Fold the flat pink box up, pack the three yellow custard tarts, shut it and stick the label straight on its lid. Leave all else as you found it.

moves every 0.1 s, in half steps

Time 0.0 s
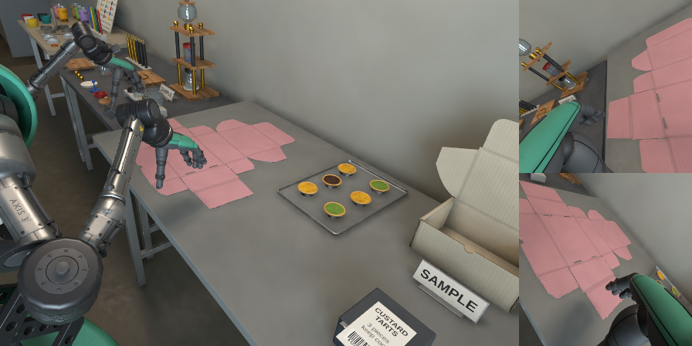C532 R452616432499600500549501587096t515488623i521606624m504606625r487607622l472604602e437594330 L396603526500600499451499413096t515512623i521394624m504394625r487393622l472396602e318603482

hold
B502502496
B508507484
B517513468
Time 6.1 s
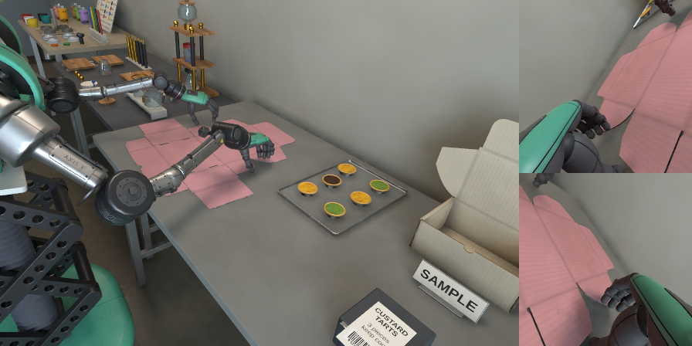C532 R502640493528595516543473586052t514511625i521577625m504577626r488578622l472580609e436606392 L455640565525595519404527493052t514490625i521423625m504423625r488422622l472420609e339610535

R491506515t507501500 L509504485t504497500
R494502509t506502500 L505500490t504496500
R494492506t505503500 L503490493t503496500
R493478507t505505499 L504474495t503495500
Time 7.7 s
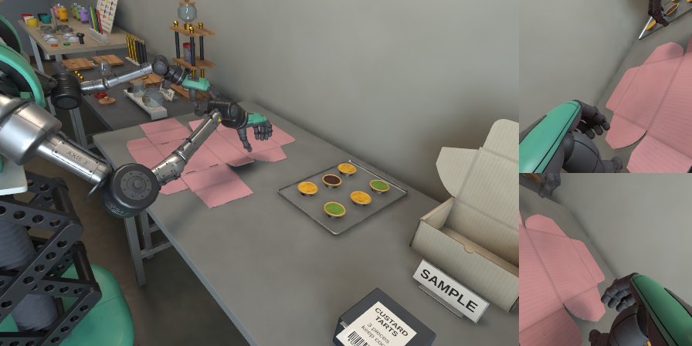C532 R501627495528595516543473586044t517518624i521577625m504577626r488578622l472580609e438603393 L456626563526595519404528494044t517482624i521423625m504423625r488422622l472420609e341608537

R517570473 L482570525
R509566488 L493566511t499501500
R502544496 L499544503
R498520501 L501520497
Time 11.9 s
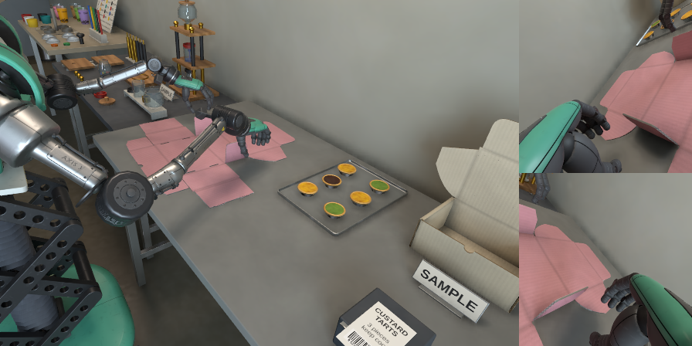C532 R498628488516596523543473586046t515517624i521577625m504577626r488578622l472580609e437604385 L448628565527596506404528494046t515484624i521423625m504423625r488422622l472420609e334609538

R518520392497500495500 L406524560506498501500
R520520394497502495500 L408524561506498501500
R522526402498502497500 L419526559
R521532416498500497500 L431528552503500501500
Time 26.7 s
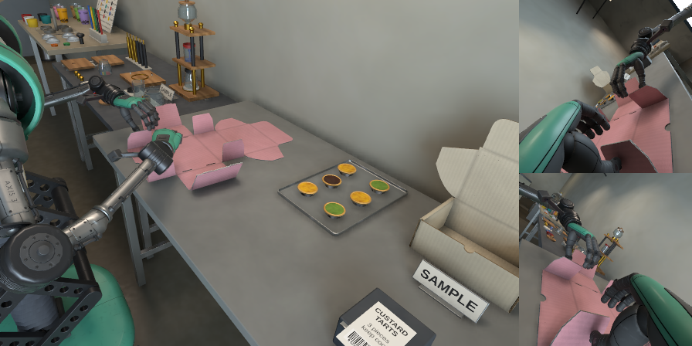C532 R434629477495582557493443582044t516518624i521577625m504577626r488578622l472580609e412606350 L411628514550582473428557539043t516481624i521423625m504423625r488422622l472420609e291619518

R521490469 L478490532t499502500
R510496487 L491496515
Rt500499500
hold
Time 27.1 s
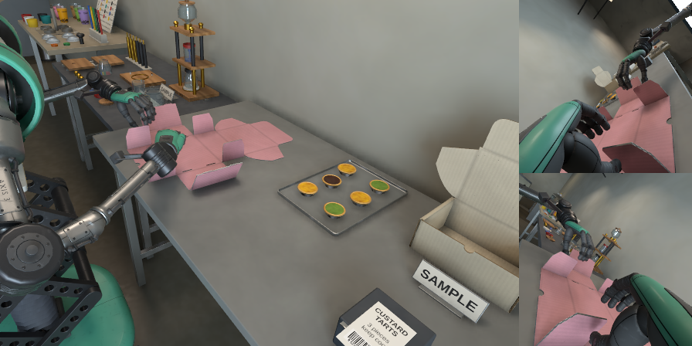C532 R438626471495582557493443582045t515517624i521577625m504577626r488578622l472580609e412604347 L407626520550582472428557539045t515483624i521423625m504423625r488422622l472420609e290617519

hold
hold
R497502499497498495500t500502500i500498500m500496499r500497500l500498500 L501486502
R494502499492496491500t500504500i500492500m500494499r500495500l500492500 L505472504501502502500
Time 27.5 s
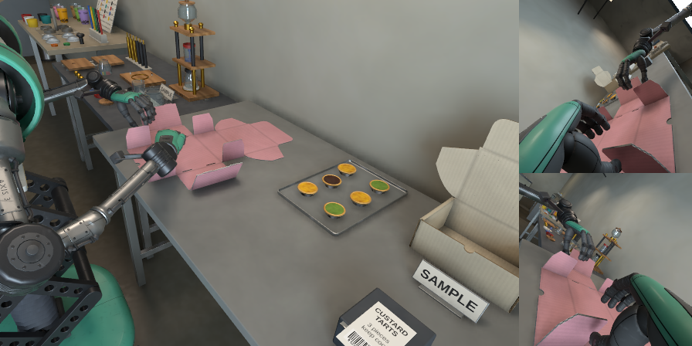C532 R438627471495582557492443582045t515517624i521577625m504577626r488578622l472580609e412603347 L407625520550582472428557539045t515483624i521423625m504423625r488422622l472420609e290617519

R491504501486490485500i500496500r500495500l500496500 L515462505505506504500
R487506501481488481500t500504500i500496500m500495500r500495500l500496500 L527464502509512511500
R484510501476486477500i500496500m500496500r500495500l500496500 L541478498512516516500
R484508501475484475500t499503500r500496500 L552496494515520521500
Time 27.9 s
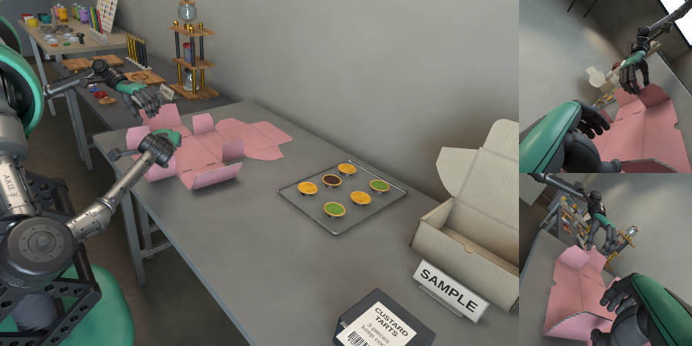C532 R436628471503589546479455587034t516521624i521570625m504570625r488571622l472573609e417600348 L412619521543586474428550547045t515483624i521423625m504423625r488422622l472420609e298615529

R484508501475484475500t499503500 L558508488517524525500
R483508499475484475500t500503500 L560510487519524523500
R483510499475484475500t500503500i500498500m500499500 L566514485519524523500
R481510500475484475500t501511498i500494499m500497500 L573518486521522522500
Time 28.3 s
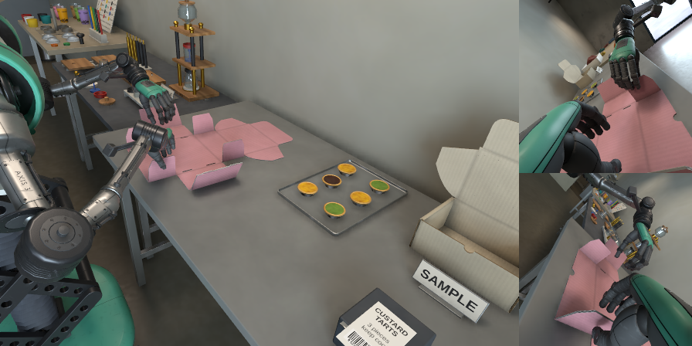C532 R433630470515594531462476590028t515525624i521567625m504568625r488569622l472571609e423600352 L423622518523595480430531564045t515483624i521423625m504423625r488422622l472420609e319611538

R482510502477486474500t500501500i500499500m500501500 L587528484523522521500
R484510501477486474500i500502500m500501500 L597536485523520519500
R483510499475484475500 L597544485522520517500
R483510499476486477500 L586548487521518515500
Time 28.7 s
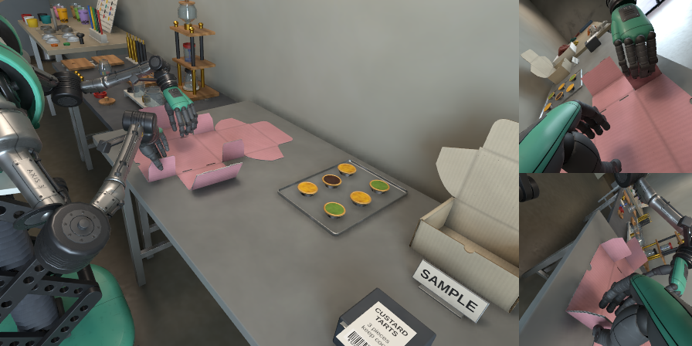C532 R430632470528594519452496588025t515527624i521567625m504568625r488569622l472571609e427602359 L439628516508599490437513576045t515483624i521423625m504423625r488422622l472420609e345605537

R486508499482490483500 L556556492516512511500
R490504499488492488500 L523560495510506505500
L502554499
L494542499502502499500
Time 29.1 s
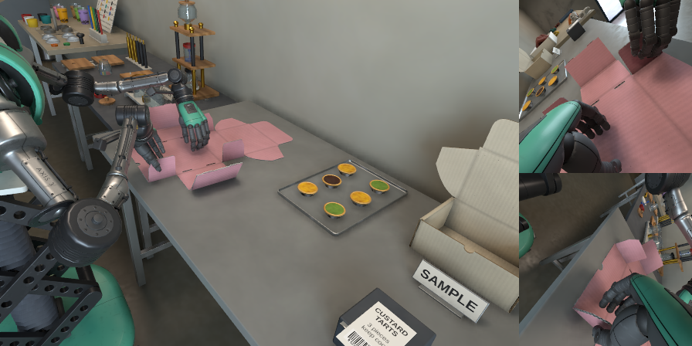C532 R428634469537592511446512583027t515526624i521568625m504568625r488569622l472571609e428604364 L448640515500600500442500582045t515483624i521423625m504423625r488422622l472420609e355603532

R498500501500500500500 L496528500
L498520501
L498522501
hold
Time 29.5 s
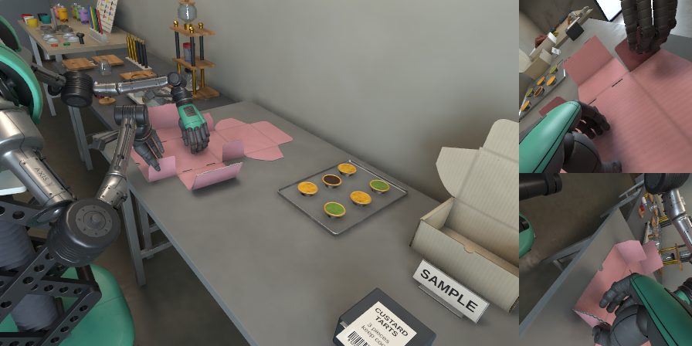C532 R428634469538592511446512583027t515526624i521568625m504568625r488569622l472571609e428604364 L448642515501600500443500582046t515484624i521424625m504423625r488422622l472420609e354603532

hold
Li500498500
Li501498501
R504500502
hold
R504500502 Li500497501
hold
Lt499498501
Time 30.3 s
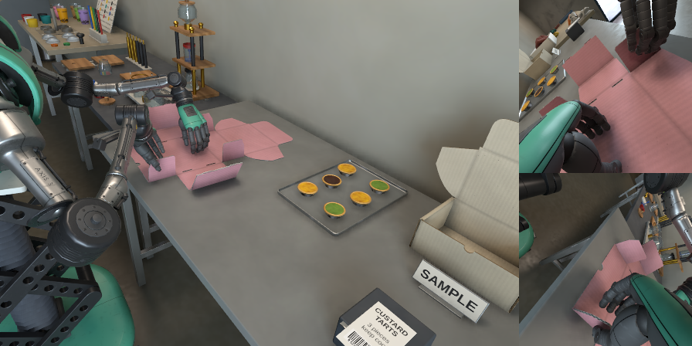C532 R428634469538592511446512583027t515526624i521568625m504568625r488569622l472571609e428604364 L448642515501600500443501582046t515484624i521424625m504423625r488422622l472420609e354604532

Li500496501
Rt500504500i500496500m500496500r500495500l500495500
hold
Rm500496500r500495500l500495500 Lt499499500
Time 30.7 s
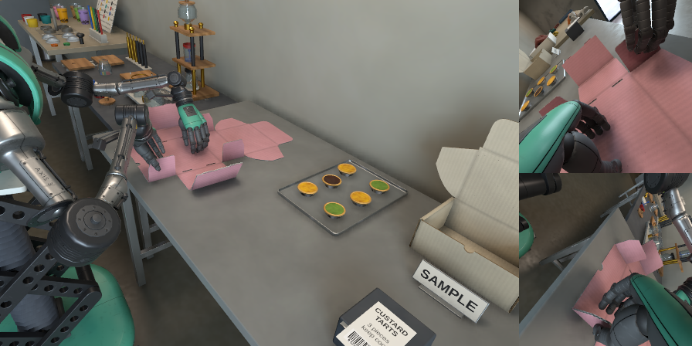C532 R428634469538592511446512583020t515529624i521564625m504565625r488564622l472566609e428604364 L448642515501600500443500582045t515483625i521424626m504423625r488422622l472420609e354604532

Rt500503500i500496500m500496500r500495500l500494500
Rt500503500m500496500r500495500l500494500 Li501496500
Rt500503500i500496500m500496500r500494500l500494500
Rt500504500i500496500m500496500r500494500l501494500 Li501495500
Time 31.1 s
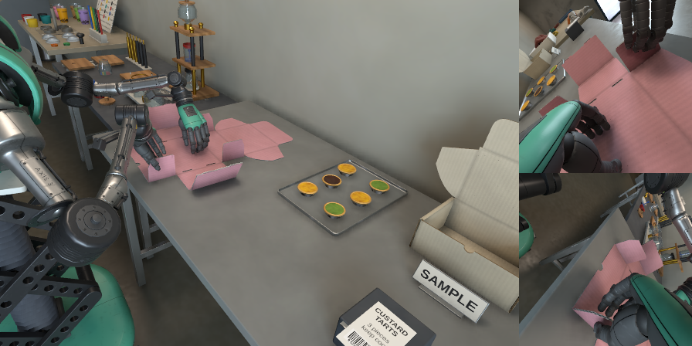C532 R428634469538592511446512583013t515532624i521560625m504560625r488558622l472559609e428604364 L448642515500600501443500582045t515483625i521423625m504423625r488422622l472420609e354604532

Ri500496500m500496500r500494500l501494500 Lt499499499
Rt500504500i500496500m500495500r500494500l500495500
Rt500504500i500496500m500495500
Rt500504500i500496500m500495500 Lt498499500
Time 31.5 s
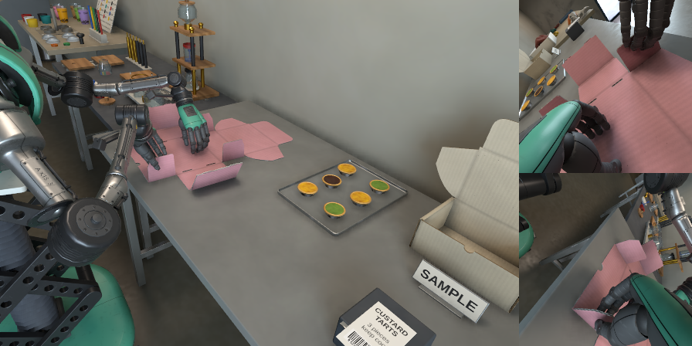C532 R428634469538592511446512583004t515536624i521555625m504554625r488551622l472553610e428604364 L448642515501600500443500582046t515484624i521423625m504423625r488422622l472420609e354604532

Rt500499500i500495500m500496500 Li500496501
Rt500504499i500499500m500500499r500498499l500498500
Rt501513496i500496498m500499499r500497499
Rt502521492i499492496m500497498r500497498
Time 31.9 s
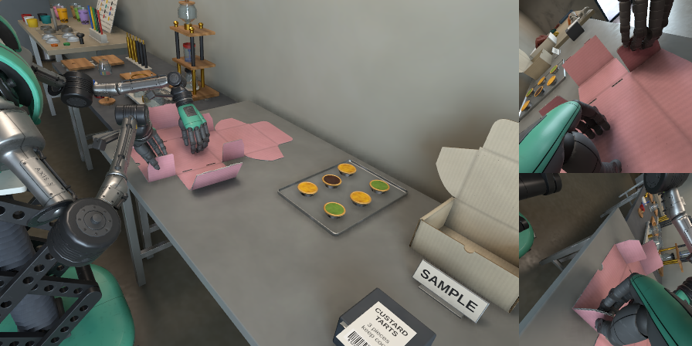C532 R428634469538592511446512583000t515538624i521552625m504553625r487551622l472552610e428604364 L447642515501600500443500582046t515484624i521423625m504423625r488422622l472420609e354604532

Rt502522491i499491496m500495498r501496498 Li500495501
R505498504498500501500i499490496m500494498r501495498l501499500 Lt498499501
R510494508494500506500
R518488515488498512500
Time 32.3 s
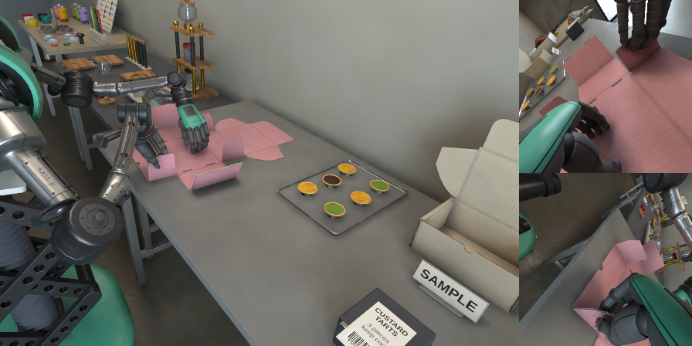C532 R429633470535593509445513583000t515538624i521551625m504551625r487551622l473551610e429604366 L447642515501600500443500582045t515483625i521423625m504423625r488422622l472420609e354604532

R530480522484496519500m501495497
R541476529482494525500
R550478532483494529500 Lt499500500i501495501
R555482536485494533500
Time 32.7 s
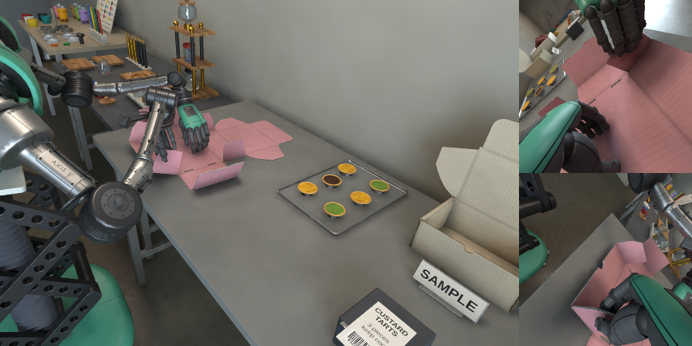C532 R435629474518598498439513578000t517539624i521551625m504552625r487552623l473551610e435604378 L448642515501600501443500582045t514483625i520423626m504423625r488422622l472420609e354604532

R558488537486494534500i500492496r501494497 Li502495500
R558498537486496534500 Lt500501499
R558506537487498532500
R549512531489498528500t498520492r502493497 Lt501501500
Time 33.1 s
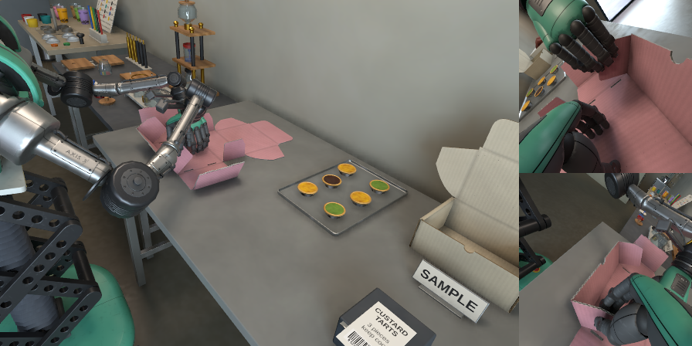C532 R445628480495599487434506575000t518539624i522551624m504552625r487552623l473551610e439602393 L448642515501600500443500582048t514484624i521420625m504423625r488422622l472420609e354604532

R535512523494498520500 Li502498501
R521510515497500511500 Lt501496500i500502500
Lt502490499i499506500m500502500
R506506506 Lt502483497i499510499m500504499
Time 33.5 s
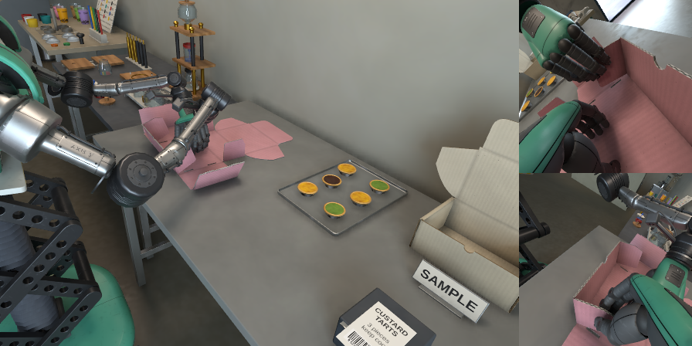C532 R447628482488598485433503574000t517538624i522551624m504552625r488551623l473551610e440600399 L448642515501600500443500582045t514482624i521419625m504424625r488422622l472420609e354604532

Lt502482497i499511499
Rt497520492i498493497m500494497r501493496 Lt501491499m500502500
Lt499513502i500502500m500496501
Rt497515494i499495498m500496498r501495497 Lt499516503i501502501m500496501
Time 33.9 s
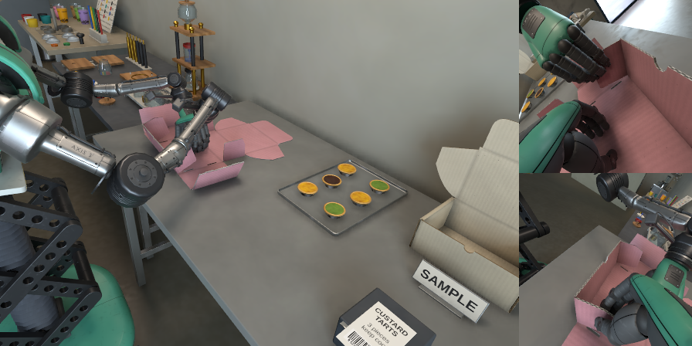C532 R448628482488598485433503574000t517538624i520551624m504551625r488551622l473551610e440600399 L448642514502600499443502582031t515470622i520422624m504426624r488422622l472420609e354604532

R502502503t499505498i500498499m501499499r500499500 Lt499515502
R502500503t501499500i501500500m500501500r500501501l500501500 Lt500514502m500498501
R500494500502502499500t501499500i501501500m500502500r500502501l500502500 Lt500514502
R496488498506506499500t500499500i501502500m500502500r500503500l500503500 Lt500513501
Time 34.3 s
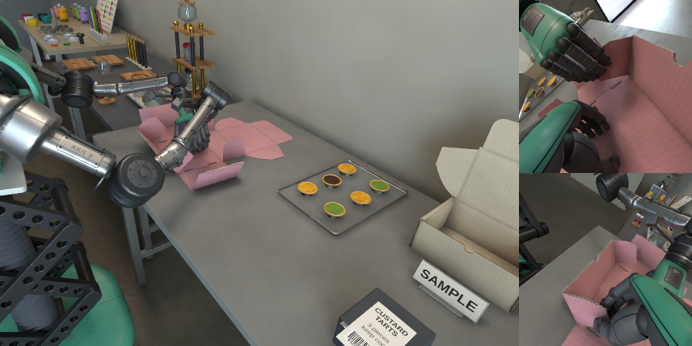C532 R447627482488598486434503575002t518536624i522553624m504553625r488552623l473552610e440600399 L448642514501600500443501582041t516478624i521423625m504423625r488422622l472420609e354604532

R488482491517518497500t499498500i501502500m500503500r500504500l500503500 Lt499514501
R478478483530528496500t499494500i500506500m500507500r500507500l500505500 Lt499514501
R463476466543538497500t498489500i500512500m500513500r501512499l500513500 Lt499512501
R449476451548542501500t498485500i499517501m500515500r500515499l500517500 Lt499512501
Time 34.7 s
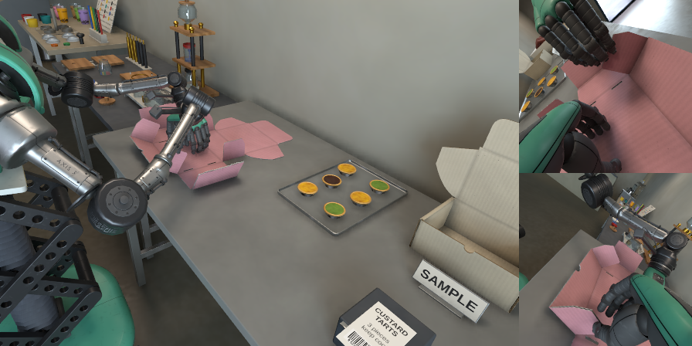C532 R441623478490599512451485586020t516528624i522562624m504563625r488562622l473562610e435605383 L448642514501600500443501582044t515483624i521424625m504423625r488422622l472420609e355604532

R431486449545544508500t499485500i499517501m500516501r500517499l500516500 Li500499501
R419498456541546513500t499491500i499512501m500511501r499513500l500512500e406496347
R415516480535548511500i500506500l500509500e406488374
R419530503528550507500e403506419
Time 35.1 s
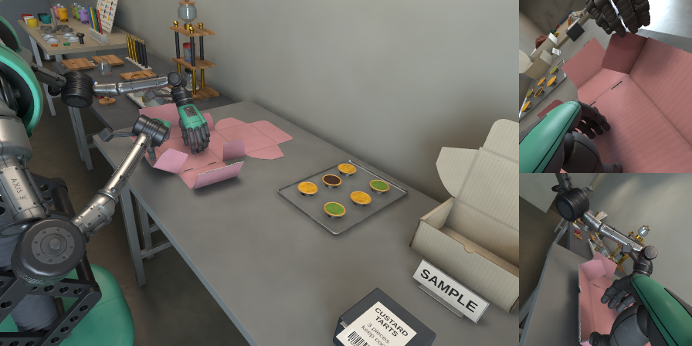C532 R425623472493591541482458589045t515517624i521577625m504577626r487578622l473578610e418606354 L448642514501600500443501582050t515488625i521424626m504422626r488422622l472420609e355604532

R437538527519548505500e398542476 Lt500505500i501498500
R459540540514544503500e391566518 Lt500503500
R486544546507538500500 Lt500501500
R506550544504532500500 Lt500501500
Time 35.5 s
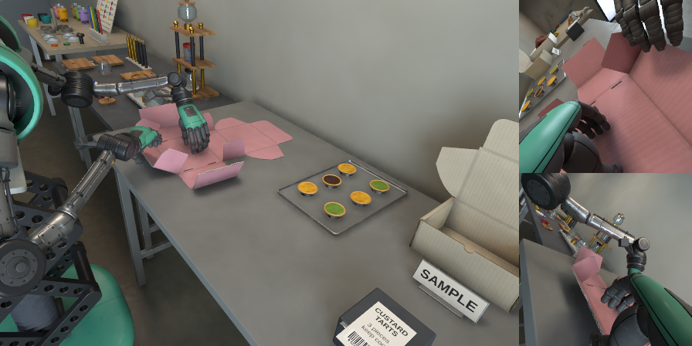C532 R419630480505587549509450586045t515516624i521577625m504577626r487578622l473579610e397616354 L448642515501600500443500582052t515489625i521423626m504422626r488422622l472420609e354604532

R526532538502524499500 Lt500499500m500501500
R538506531500516500500
R545474527497508499500 Lt500498500
R546456526496502500500 Lt500497500
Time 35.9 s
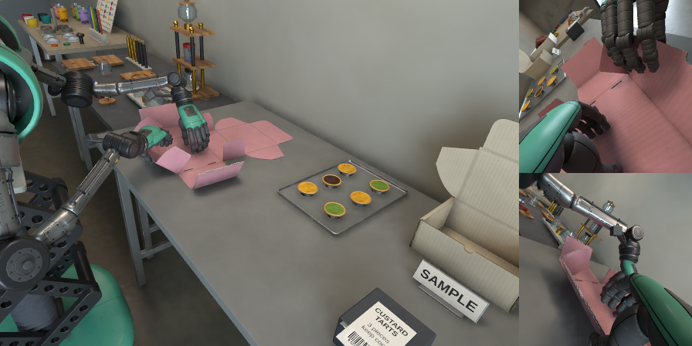C532 R425631485509587549518450585046t516516624i521577625m504577626r487578622l473579610e392623364 L448642515501600500443501582052t515489625i521422626m504422626r488422622l472420609e354604532

R547456530485502502500 Lt500496500
R543472532474504507500 Lt500495500m499502499
R533502534460508511500t498501500 Lt500494500
R523526533452512513500t497503500 Lt500494500
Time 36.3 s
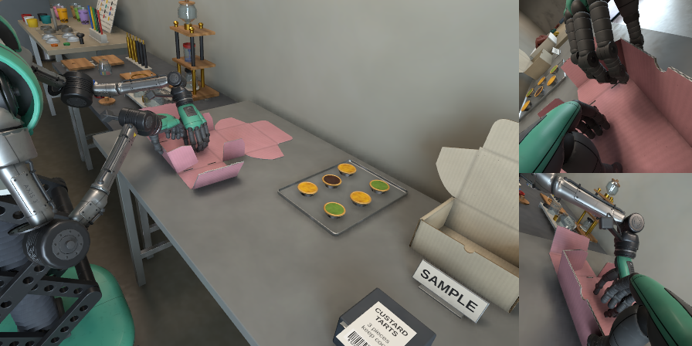C532 R432627491506595529523470593049t517513625i521577625m504577626r487578622l473579610e404626379 L448642515501600500443500582050t515487625i521421625m503424625r488422622l472420609e354604532

R516544530446514515500 Lt500493500i501501500m500499501
R513552525444516516500t496506500
R511558521447516516500 Lt500492500i501502500
R507560519454512517500t498505499 L498518501t500492499m501500500
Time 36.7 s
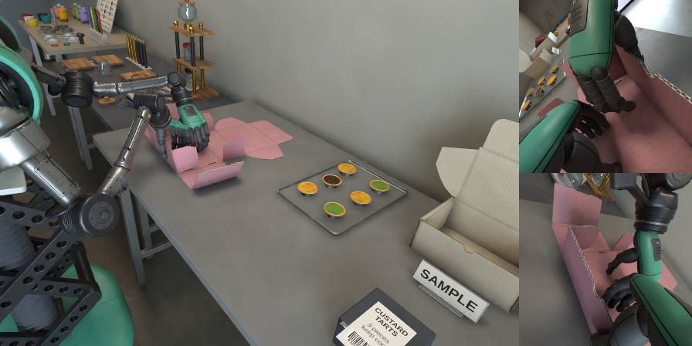C532 R434637494497600492534508594046t514516625i521577625m504577626r487578622l473579610e412624399 L448642515501600501443500582050t515487625i521421625m504423625r488422622l472420609e354604532

R507554515470508512500e527482540 L498504501t500491499i500503500
R507546507483504506500t500503500e523486514 L499486503498498501500
R507530503492502502500m500501500 L500468504t500497500i500504500
R503530498493500504500t501502500 L502458503t500503500
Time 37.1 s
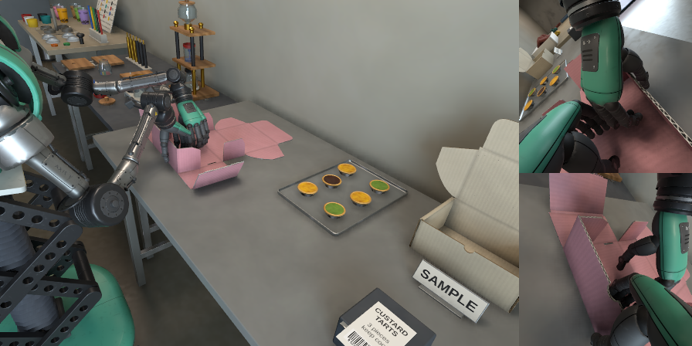C532 R435641496494599484536517592043t513517624i521575624m504575625r487578622l473579610e416621404 L447638515500600500442500581041t515479624i521424625m504423625r488422622l472420609e354603533

Rt501502500i499503501m500503500 L505472504t500505501
Ri499504501m500504500 Lt500504500
Rm500504501
Rt501502500i500506501m500504501 Lt500501500i500499500
Ri500506502
Ri500507502m500504502
Rt501502501r501500499 Li500499500
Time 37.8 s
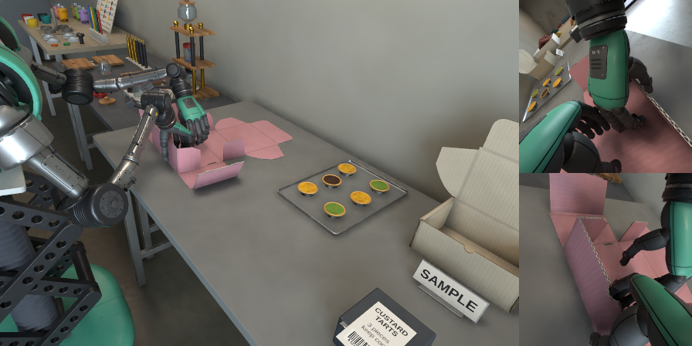C532 R435641496494599485536517592044t515516624i521574625m504577625r487578622l473579610e416621404 L447635515501600500442500581045t515484624i521424625m504423625r488422622l472420609e355602533

Ri500508502 L505504504
Ri500509502 L506506506i500499500
Ri500510501r500501500 Li500499500
Rt500503500m500504501
Ri500511501r499500501
Ri500512500
L503500505t500497500i500503500m500503500r500503500l500502500
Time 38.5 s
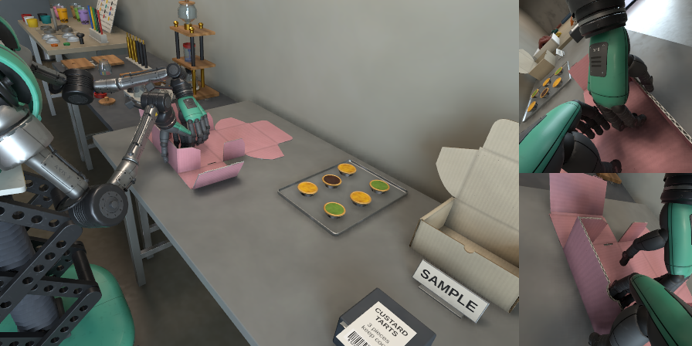C532 R435641496494599485536516592045t516516625i521574625m504577625r488578622l473579610e416621404 L448635516501600500442500581046t515484624i521423625m504423625r488422622l472420609e355602533

Rt500503499i500513500m499504501 L503490512502500499500t500495500i500505500m500505500r500505500l500505500
Rt499503499i500513501 L502474522504502495500t500495500i500505500m500505500r500505500
R504530500i500513501m499504502 L499448540507502489500t500495500i500505500m500505500r500505500l500505500
R503530501i500514501 L498428555511504484500t500496500i500505500m500504500r500505500l500505500
